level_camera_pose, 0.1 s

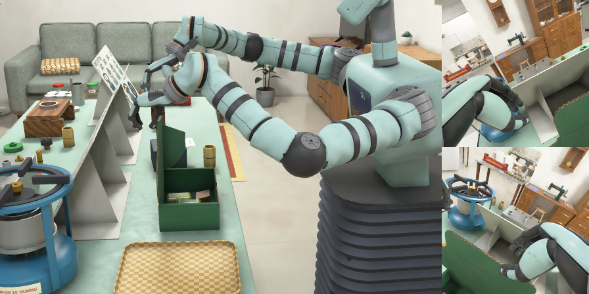R -167 364 1348, 3 93 -37, -100 0 -8, 24, tips 13 21 104, 18 57 106, 4 58 106. L -177 385 1172, -20 91 36, 98 16 14, 14, tips 13 -26 104, 17 -52 105, 3 -53 105. Base. Camera 1468, 0 35 94, 100 0 0
R458591587503593463400500492024t500500500i500500500m500500500 L456596543480591536598516514014t500500500i500500500m500500500 B500500500

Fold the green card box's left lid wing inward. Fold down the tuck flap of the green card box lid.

R458591586503593463400500492023 L455607537479591536598517514014
